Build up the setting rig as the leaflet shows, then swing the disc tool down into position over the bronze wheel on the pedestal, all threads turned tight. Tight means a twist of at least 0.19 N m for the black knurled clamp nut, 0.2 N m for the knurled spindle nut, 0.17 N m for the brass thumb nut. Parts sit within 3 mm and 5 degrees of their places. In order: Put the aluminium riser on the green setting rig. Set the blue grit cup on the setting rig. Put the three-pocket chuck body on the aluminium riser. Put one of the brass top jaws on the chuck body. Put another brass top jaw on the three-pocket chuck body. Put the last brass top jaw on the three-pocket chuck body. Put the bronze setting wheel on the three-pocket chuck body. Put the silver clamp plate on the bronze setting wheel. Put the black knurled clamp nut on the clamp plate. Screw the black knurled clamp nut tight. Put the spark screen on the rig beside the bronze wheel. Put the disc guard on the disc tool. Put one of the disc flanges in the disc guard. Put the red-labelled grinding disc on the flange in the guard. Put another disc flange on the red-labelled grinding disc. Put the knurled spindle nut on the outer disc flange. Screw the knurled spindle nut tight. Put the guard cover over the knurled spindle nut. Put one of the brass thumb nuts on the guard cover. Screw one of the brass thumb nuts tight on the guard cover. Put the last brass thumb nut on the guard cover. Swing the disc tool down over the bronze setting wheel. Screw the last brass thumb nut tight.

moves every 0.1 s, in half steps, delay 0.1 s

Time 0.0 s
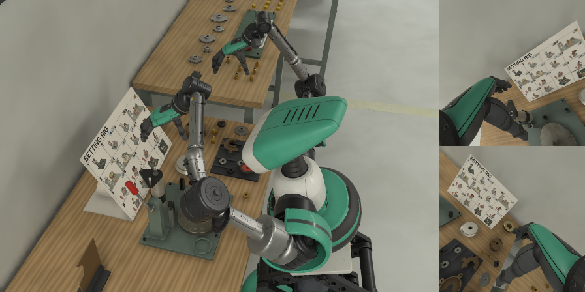C541 R508735620500600500401500511096t515488623i521606624m504606625r487607622l472604602e584753619 L457732525500600500599500488096t515512623i521394624m504394625r487393622l472396602e491710441

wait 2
R500502500
R498504501500498500500
R497508502
R496512500497496499500e498510501
R494518501497496499500e498514501
R492520502497494499500e497516502
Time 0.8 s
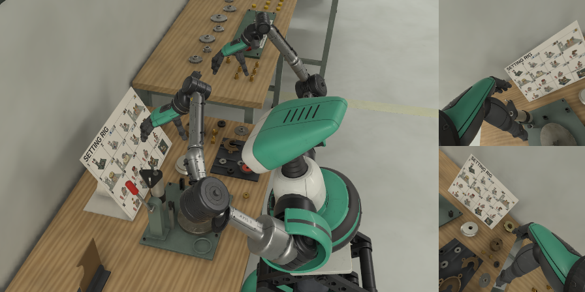C541 R508737621501600499400501510096t515488623i521606624m504606625r487607622l472604602e584753619 L457732525500600500599500488096t515512623i521394624m504394625r487393622l472396602e491710441

R489524501497492499500e497516502
R488528500496490498500e497518502
R486532496495490499500e494520501
R484534496495490499500e494524501 Le498506504
R480538493496488500500e491526500 Le497504502
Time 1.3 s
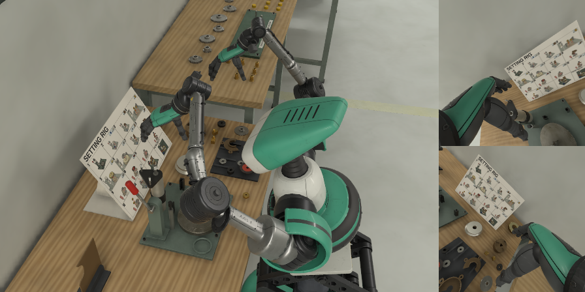C541 R505744620502600496400502503096t515488623i521606624m504606625r487607622l472604602e583758619 L457732525500600500599500488096t515512623i521394624m504394625r487393622l472396602e491710441

R476536491496484500500e488526500
R474542487494482501500e488526500
R471544482494482501500e484528500
R467546478494480501500e479530500
R463542471494478501500e475530500
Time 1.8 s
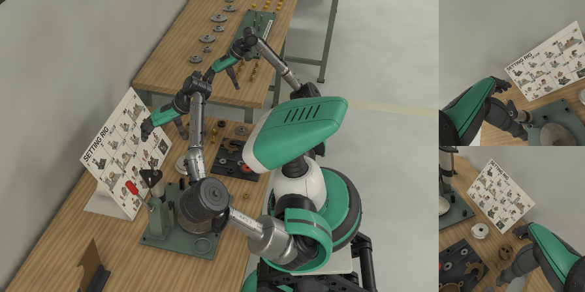C541 R498755617503600492401502487096t515488623i521606624m504606625r487607622l472604602e579766619 L458732525500600500599500488096t515512623i521394624m504394625r487393622l472396602e490710441

R462542466494476501500e475526500
R461542460495476503500e472526500 L502498499
R458540455495474503500e469530499
R457536449496472505500e462526498
R457534444498472504500e462524498
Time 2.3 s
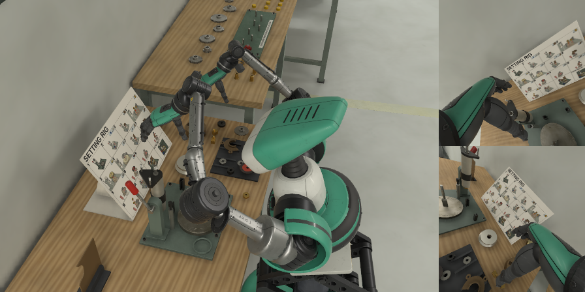C541 R488766607504599488406500466096t515488623i521606624m504606625r487607622l472604602e571772619 L457732525500600500599500488096t515512623i521394624m504394625r487393622l472396602e490710441

R459532440498470504500e462520498
R460530438499470505500e460518498
R462526434499470505500e459516496
R464522433499470505500e459514496
R469518433501470506500e456510495
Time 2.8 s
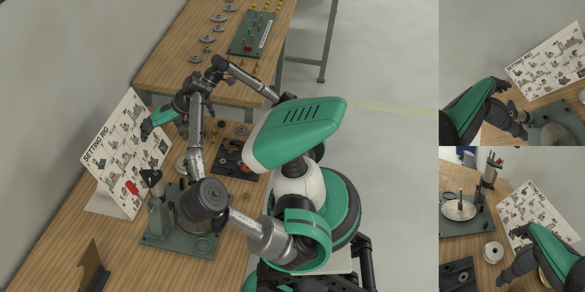C541 R478773592504599488418497443096t515488623i521606624m504606625r487607622l472604602e561775619 L457732525500600500599500488096t515512623i521394624m504394625r487393622l472396602e490710441

R471518433503472505500e459506496
R474516434503474505500e461502497
R479514438503474505500e463500496
R481514442503476505500e465498495
R484510447505478504500e468494495
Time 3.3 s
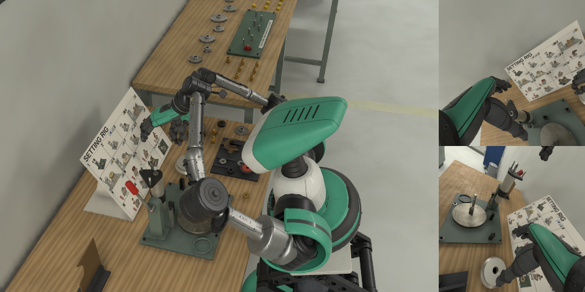C541 R472777577503600492433496426096t515488623i521606624m504606625r487607622l472604602e552776618 L457732525500600500599500488096t515512623i521394624m504394625r487393622l472396602e490710441

R488510451505480504500e470492496
R491510457505480504500e476492498
R492510461504482502500e478490498
R495506466504486502500e481488499
R496506472504488502500e486490499
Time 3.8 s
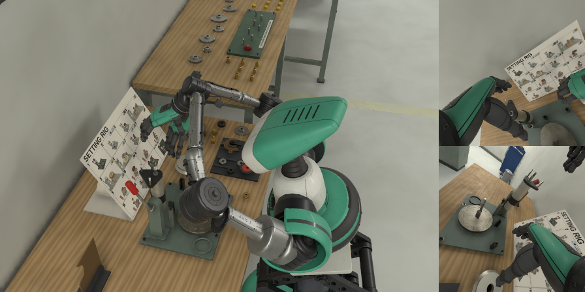C541 R469780565501600497447498415096t515488623i521606624m504606625r487607622l472604602e545774617 L457732525500600500599500488096t515512623i521394624m504394625r487393622l472396602e490710441

R497504479504490502500e488492500
R498504485503492501500e490494499
R500504488e495496499
R501500493500498500500
hold
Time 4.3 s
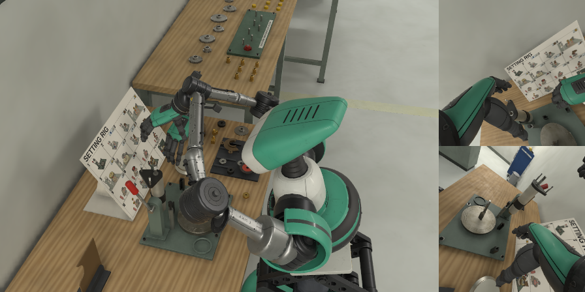C541 R468782560501600500454500411096t515488623i521606624m504606625r487607622l472604602e542772617 L457732525500600500599500488096t515512623i521394624m504394625r487393622l472396602e490710441

hold
R500500500
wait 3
Ri501500500r500492501l500499501
Ri502500500m501500500r500462496l502480507
Ri502500500m502500500r502437471l505448498
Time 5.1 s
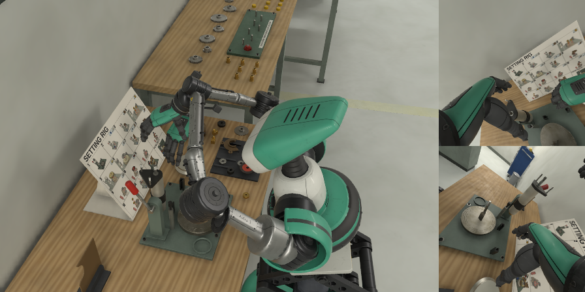C541 R468782560500600500454500411096t515488623i521606624m504606625r487605622l472604602e542772617 L457732525500600500599500488096t515512623i521394624m504394625r487393622l472396602e490710441

Rm502500500r502447450l507438471
Rr502474451l505459452
Rr501495473l502486462
Rl500500482
hold
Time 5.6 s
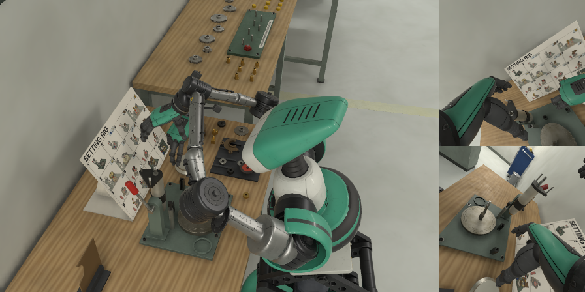C541 R468782560500600500454500411096t515488623i523606624m506606625r490540569l478538565e542772617 L457732525500600500599500488096t515512623i521394624m504394625r487393622l472396602e490710441

R499508514498504497500r500500499
R498524540494514490500
R498550565490522483500r500501499
R498578582488526479500
R498592586486526480500
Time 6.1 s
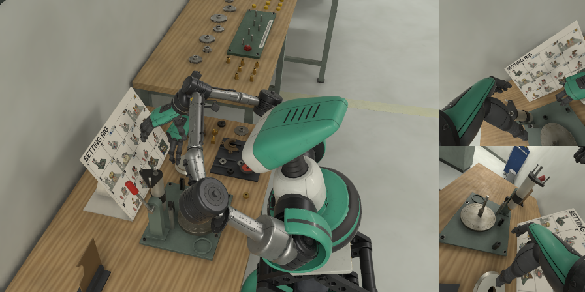C541 R468787567507600496447500415096t515488623i523606624m506606625r490540567l478539560e547771618 L457732525500600500599500488096t515512623i521394624m504394625r487393622l472396602e490710441

R498594582488524484500e543486510
R497584568490520487500e529490507
R497572552491516489500
R498550533493512492500
R501524513
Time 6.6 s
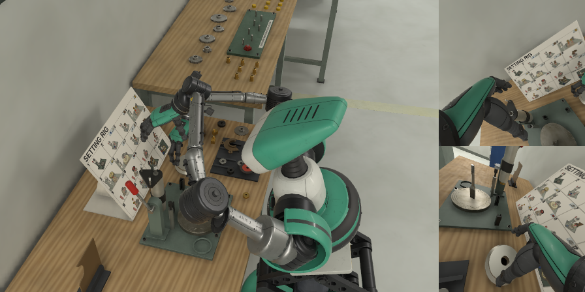C541 R468810586519596482431501427096t515488623i523606624m506606625r490540566l478539560e556770620 L457732525500600500599500488096t515512623i521394624m504394625r487393622l472396602e490710441

R501506502
hold
hold
R501516502
R504532502502500499500
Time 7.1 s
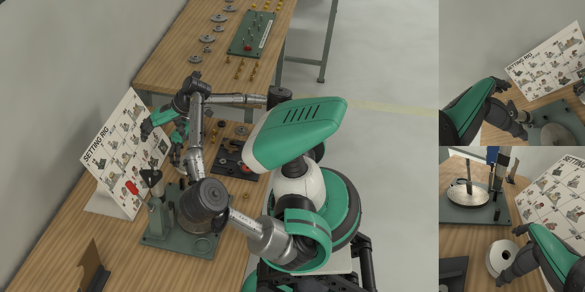C541 R468812587520596482430501429096t515488623i523606624m506606625r490540566l478539560e556770620 L457732525500600500599500488096t515512623i521394624m504394625r487393622l472396602e490710441

R503538501
R502530499
R500518500
hold
R500498500
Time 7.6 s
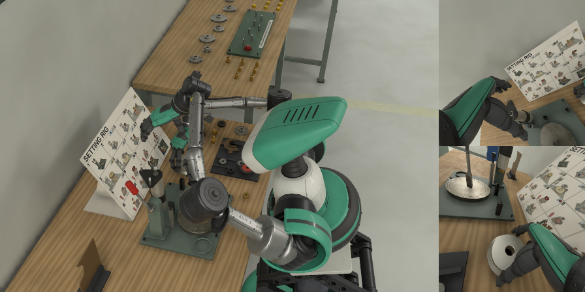C541 R468819587520596482430502428096t515488623i523606624m506606625r490540566l478539560e556771620 L457732525500600500599500488096t515512623i521394624m504394625r487393622l472396602e490710441

Rt500503501i500494501m500497500
Rt500508501i500489501m500492500
Rt500512501i501486501m500488500
Rt500512500i501494500m500488500
Rt500502501i500499500m500499500
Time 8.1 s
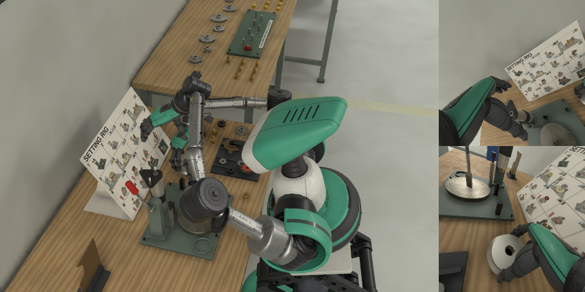C541 R468819587520596482430501428086t515496624i523596625m506599625r490540566l478539560e556771620 L457732525500600500599500488096t515512623i521394624m504394625r487393622l472396602e490710441

Rt500517503i499493502m500495501r500500498l501501498
Rt501533501i499484501m500487500r500500497
Rt502541498i499480501m500482499l501500497
Ri499480500r500500497l501500497
Rt502540497i498479500m499482499r500500497
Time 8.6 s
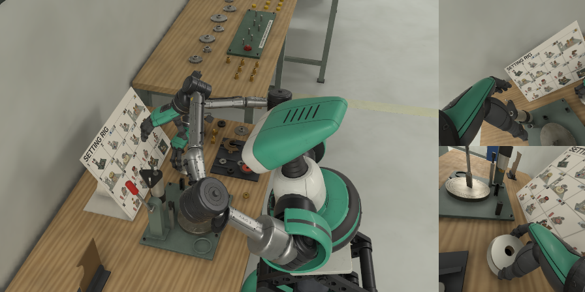C541 R468819587520596482430501429081t515499625i524594626m507596625r490540564l479539557e557771620 L457732525500600500599500488096t515512623i521394624m504394625r487393622l472396602e490710441

Rr500500497l501500498
R499494498r500500497l500500498
R500484500t503540497l500500498
R500470500t503539497i499478500r500501497l500500498
R500462500
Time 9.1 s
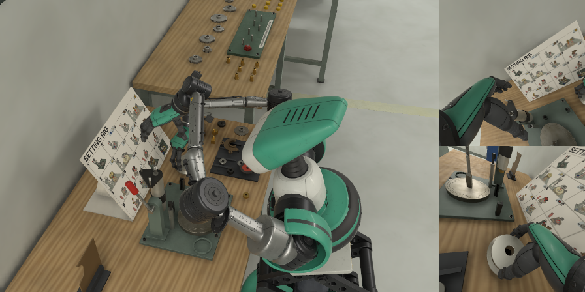C541 R468818587520596482430501428080t515500625i523595626m506595626r490540559l479539554e557770620 L457732525500600500599500488096t515512623i521394624m504394625r487393622l472396602e490710441

R501470497i499477500r500501498l500501498
R502482499
hold
Rr499501499l500501499
hold
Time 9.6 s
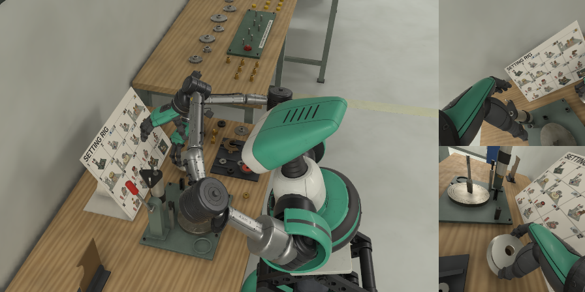C541 R468813587520596482430501429080t515500625i523595626m506595626r490541557l479540552e557769620 L457732525500600500599500488096t515512623i521394624m504394625r487393622l472396602e490710441

R501480493 L502480499
R503450480t502539497r500501499l500501500 L502444499e519476512
R509424458501500502500 L502412499e530464524
R515416437 L503394498e538460534
R520422417503500501500 L503400498
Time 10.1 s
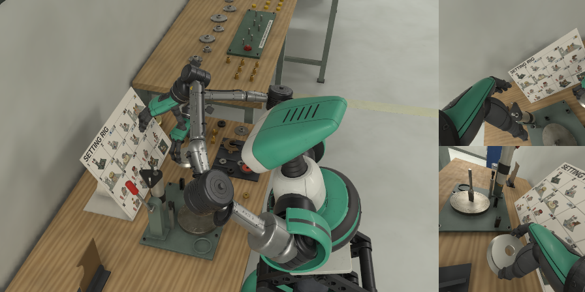C541 R469803582520597483430501429080t515500625i523595626m506595626r490543556l478542551e556767621 L457720525501600500599499488096t515512623i521394624m504394625r487393622l472396602e493706444

R517428408504502502500 L502414499
R518436402 L502442499
R519440400501500502500 L502472499
R521444399501500502500
R520448397501500502500
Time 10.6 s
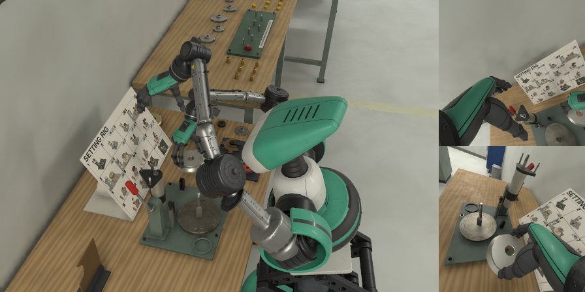C541 R474785555518597485429502429080t515500625i523595626m506595626r490543556l478542551e549770619 L457704525501600500599499488096t515512623i521394624m504394625r487393622l472396602e500701452

R520452394501500502500
R521454391501500502500
R522462393501500502500
R521470396502500503500
R518488409
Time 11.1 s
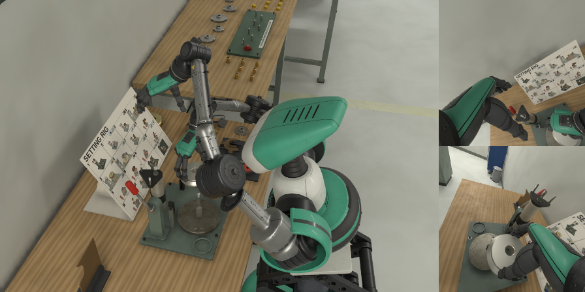C541 R479777531516598487429502429080t515500625i523595626m506595626r490543556l478542551e533774613 L457704525500600500599500488096t515512623i521394624m504394625r487393622l472396602e500701452

R513508430
R508518457
R505512481
hold
hold
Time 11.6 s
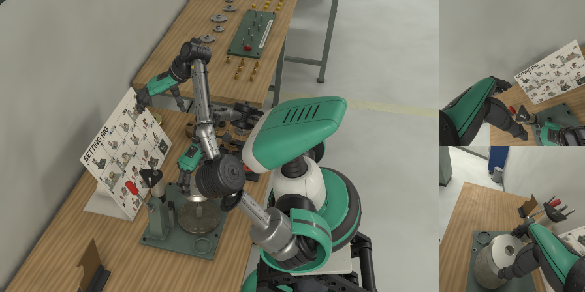C541 R481779518515598488429502429080t515500625i523595626m506595626r490543556l478542551e522776606 L457704525500600500599500488096t515512623i521394624m504394625r487393622l472396602e500701452

hold
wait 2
R501502502501500502500
R503508501
R503512501503500501500
R503512501
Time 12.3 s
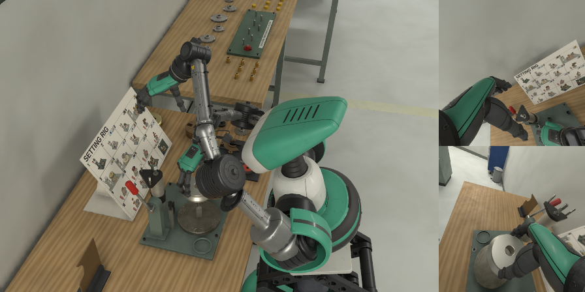C541 R481780519515598488429502429080t515500625i523595626m506595626r490543556l478542551e523776607 L457704525500600500599500488096t515512623i521394624m504394625r487393622l472396602e500701452

R500524500
R500538500
R500546500
R503548501
R501548502
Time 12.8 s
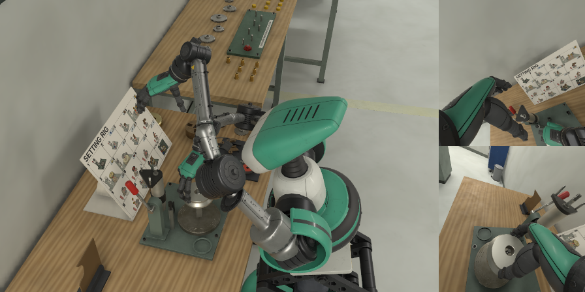C541 R481788519515598489429503429080t515500625i523595626m506595626r490543556l478542551e527779608 L457704525500600500599500488096t515512623i521394624m504394625r487393622l472396602e500701452

R500544500
R500526500
R502508499
hold
hold
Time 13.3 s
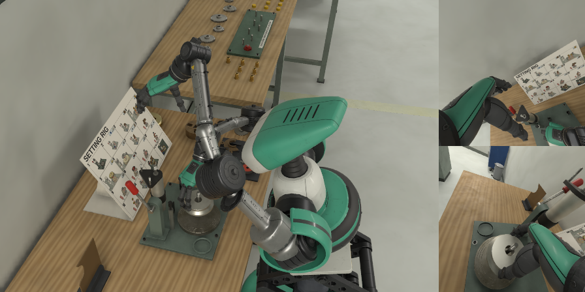C541 R481797519515598489430503429080t515500625i523595626m505595626r490543556l478542551e531782609 L457704525500600500599500488096t515512623i521394624m504394625r487393622l472396602e500701452

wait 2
R500500500
R502504499498498501500
R503508501
R503510501
R500514500
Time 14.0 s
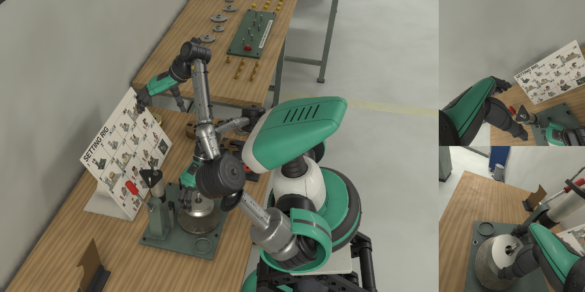C541 R481799519515598488430502429080t515500625i523595626m505595626r490543556l478542551e532782609 L457704525500600500599500488096t515512623i521394624m504394625r487393622l472396602e500701452

R500516500
R500510500
hold
hold
hold
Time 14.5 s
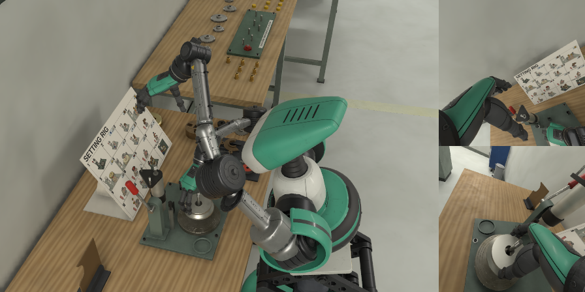C541 R481802519515598488430502428080t515500625i523595626m505595626r490543556l478542551e533783609 L457704525500600500599500488096t515512623i521394624m504394625r487393622l472396602e500701452

hold
hold
R502494499
hold
hold
Rt502538497i498477500m501483499
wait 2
R500514500
R500530500
R501540502
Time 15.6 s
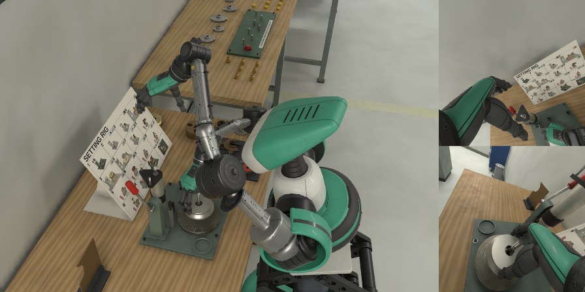C541 R481802519515598488430502428080t515500625i523595626m506595626r490543556l478542551e533783609 L457704525500600500599500488096t515512623i521394624m504394625r487393622l472396602e500701452

R501536502
R500528500
R502518499
R502510499
hold
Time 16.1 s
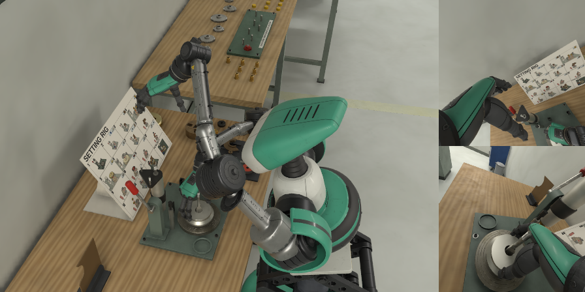C541 R481811519515598488430502428080t515499625i523595626m506595626r490543556l478542551e537785610 L457704525500600500599500488096t515512623i521394624m504394625r487393622l472396602e500701452

hold
hold
R503500498t500519501i499488501m500491500
Rt501500500i500499500m500499500
Rt500499500i500501500m500501500
Rt500499500i500502500m500502500
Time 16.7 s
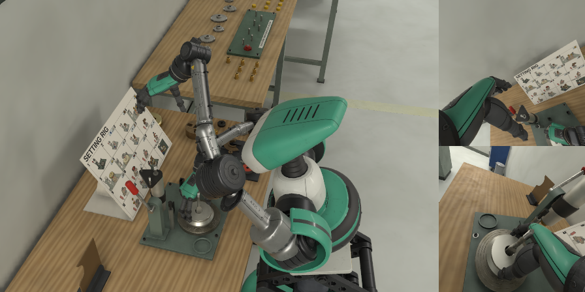C541 R481812519515598488430502428082t515498625i523595625m506595626r490543556l478542551e537786610 L457704525500600500599500488096t515512623i521394624m504394625r487393622l472396602e500701452

Rt500499500i500502500m500502500
Rt500499500i500503500m500503500
Rt500493499i500504500m500508500r500500503l501498502
Ri500504500r500499504l500499503
Ri500505499r500498507l501498506
Rl500500504
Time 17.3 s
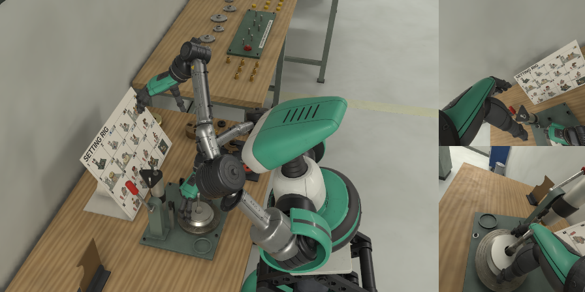C541 R481812519515598488430502428096t515490624i524602625m506604626r490542559l478541553e537786610 L457704525500600500599500488096t515512623i521394624m504394625r487393622l472396602e500701452

Rr500500504l500500502
Rr500500502l500500502
Rr500500502
hold
Rr500500502l501500501
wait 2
Rl500499501
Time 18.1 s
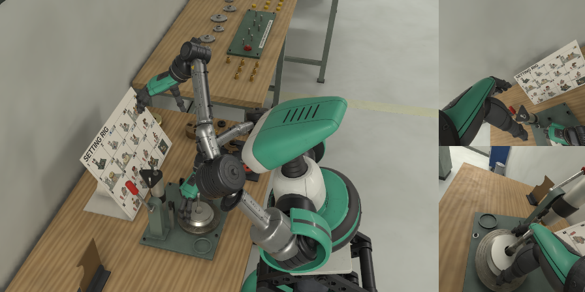C541 R481812519515598488430502428096t515489623i524605624m506605626r490541566l479539560e537786610 L457704525500600500599500488096t515512623i521394624m504394625r487393622l472396602e500701452

hold
hold
hold
hold
L502498499
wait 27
R503494498
R503484498
R503472498
R502458499e485482502
R502462499
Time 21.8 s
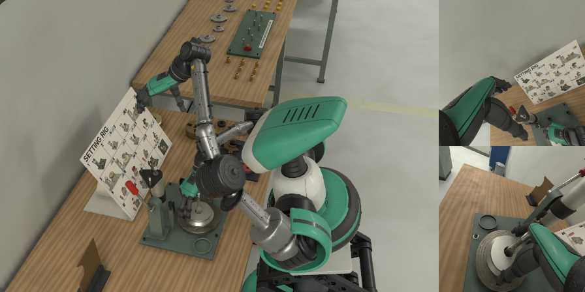C541 R481809519516598488430502428096t515489623i524605624m506605626r490541566l479539560e536785610 L457704525500600500599500488096t515512623i521394624m504394625r487393622l472396602e500701452

R501478502
hold
hold
hold
R500464500t500506501i500494501m500499499
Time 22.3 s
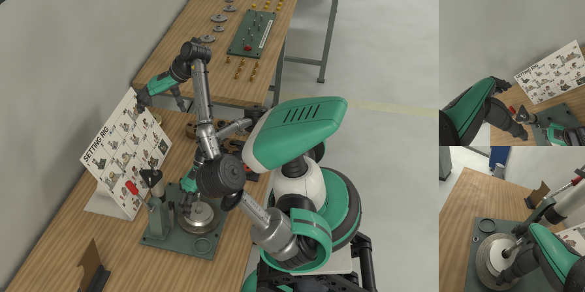C541 R482804519515598488430502428096t515489623i524605624m506605626r490541566l479539560e534783610 L457704525500600500599500488096t515512623i521394624m504394625r487393622l472396602e500701452

R501428506t500511501i500488501m500493499
R505408534t500514501i500486501m500489500
R511412567t500506500i500495500m500488500
R518436600t500504500i500496500m500495500
R523464618m500495500
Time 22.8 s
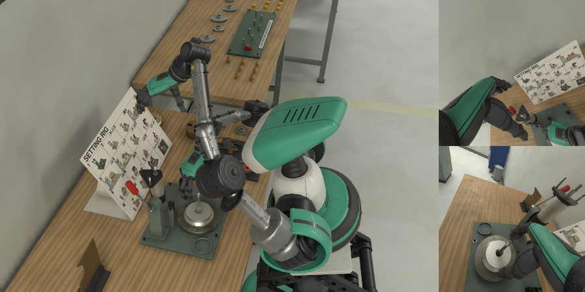C541 R482788525514598488430501429075t515502625i524591626m506594625r490541566l479539560e534776613 L457704525500600500599500488096t515512623i521394624m504394625r487393622l472396602e500701452

R527490611502500499500t500509500i500496500r500500499l500500499
R529502596t499501500i500499500m500498500l501500500
R530508584502498499500t500507500i500496500m500496500l500500499e631346508
R536512595t500497500i500501500m500499500l500500501e631338479
R543516611i500501500
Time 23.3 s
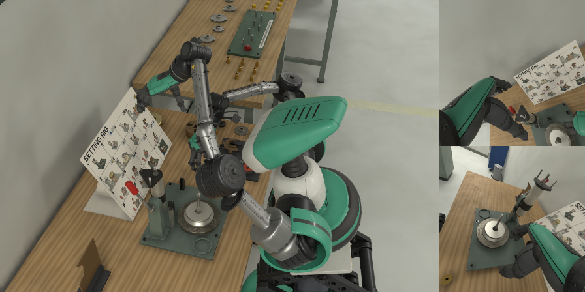C541 R489784553514598489430502428064t515508625i524587626m506588625r490541566l479539559e572742621 L457704525500600500599500488096t515512623i521394624m504394625r487393622l472396602e500701452

R552524620
R557526620m500501500l501500500
R560530618
R564532613
R568532611
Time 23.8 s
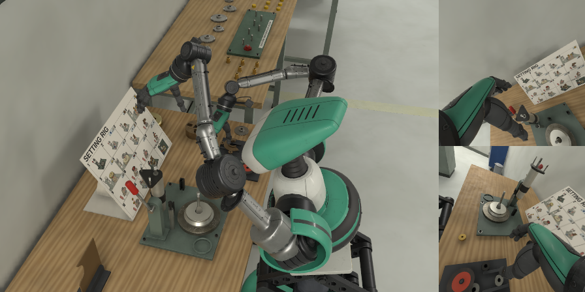C541 R502790580513598488429500429069t515505625i524589626m506589625r490541566l479539560e592730612 L458704525500600500599500488096t515512623i521394624m504394625r487393622l472396602e500701452

R571534609
R575536607
R577536603502500499500
R580536600
R582538596
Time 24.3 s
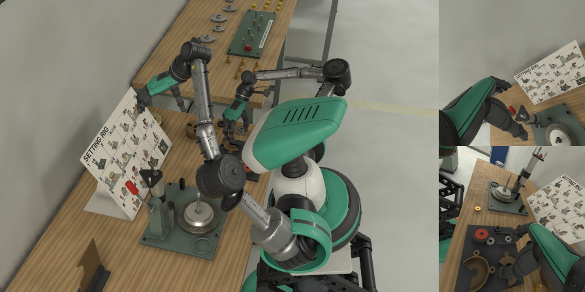C541 R520798608512598487429500430069t515505625i524589626m506589625r490541566l479539560e603729605 L457704525500600500599500488096t515512623i521394624m504394625r487393622l472396602e500701452

R580536588e507502496
R577534578
R565530562
R552528546502498499500
R529518527
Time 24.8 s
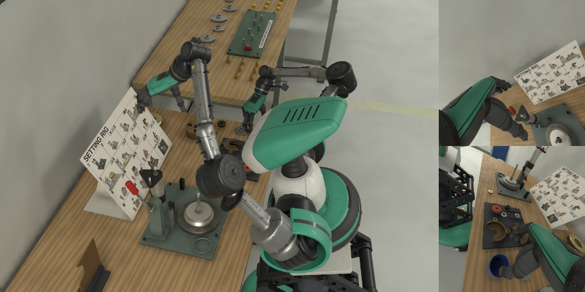C541 R541808630512598488429500430069t515505625i524589626m506589625r490541566l479539560e606731604 L458704525500600500599500488096t515512623i521394624m504394625r487393622l472396602e500701452

hold
hold
hold
hold
R501520497
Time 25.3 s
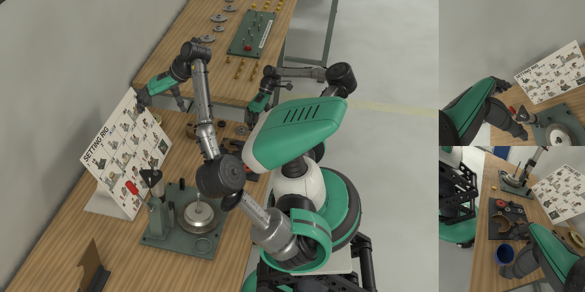C541 R543809632512599488429501429069t515505625i524589626m506589625r490541566l479539560e606732604 L457704525500600500599500488096t515512623i521394624m504394625r487393622l472396602e500701452

R501538497
R501544497
R500536500
R500522500
hold
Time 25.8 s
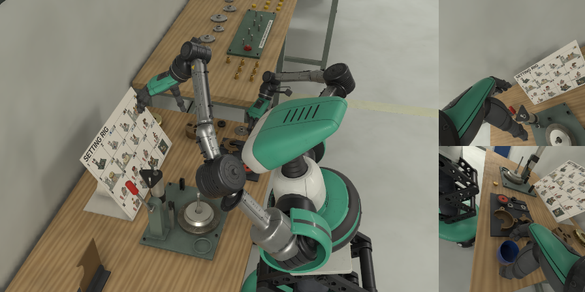C541 R543818632513598488429501429069t515505625i524589626m506589625r490541566l479539560e604734606 L457704525500600500599500488096t515512623i521394624m504394625r487393622l472396602e500701452

hold
R502498499t500501500i500498500m500497500
Rt500507500i500492500m500492500
Rt500510500i500489500m500488500
Rt500510500i500489500m500488500
Rt500509500i500495500m500495500
